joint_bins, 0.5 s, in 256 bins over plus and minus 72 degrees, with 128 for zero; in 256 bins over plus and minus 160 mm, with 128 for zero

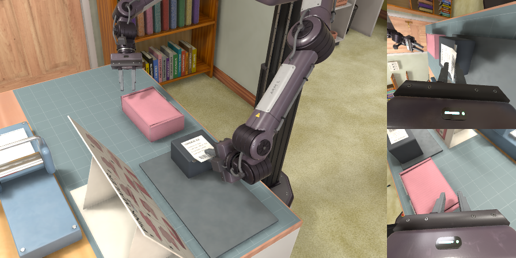R joints 24 31 -34 75 -55 -10 22, 550 -103 970, 29 64 -71, 91 -42 0, 30. L joints 57 43 -104 32 -52 75 -93, 479 331 960, 2 -86 -50, -1 50 -86, 14. Torso joints 945. Base. Camera 962 981 1711, -42 -65 -63, -85 52 4

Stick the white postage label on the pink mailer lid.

128 128 128 128 128 128 128 51 128 128 127 127 128 129 129 17 128 128 128 128
